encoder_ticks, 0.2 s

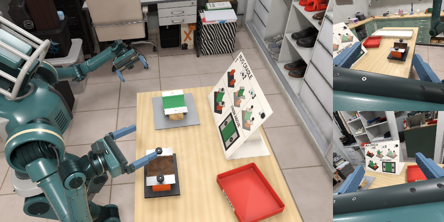R joints 15 45 52 137 -103 82 8, 378 -387 378, 97 24 -7, 24 -97 -5, 110. L joints 38 44 -19 104 124 -64 110, 467 123 265, 11 -99 -7, -94 -8 -33, 110. Torso joints 381. Base. Camera 310 -923 997, 20 70 -69, 94 -33 -6
2221,2564,2638,3605,877,2986,2143,110,2485,2544,1829,3233,3458,1324,3300,110,381,0,0,2048

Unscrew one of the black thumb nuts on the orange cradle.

2221,2563,2639,3605,877,2986,2143,110,2485,2544,1829,3233,3458,1324,3300,110,381,13,-25,2074
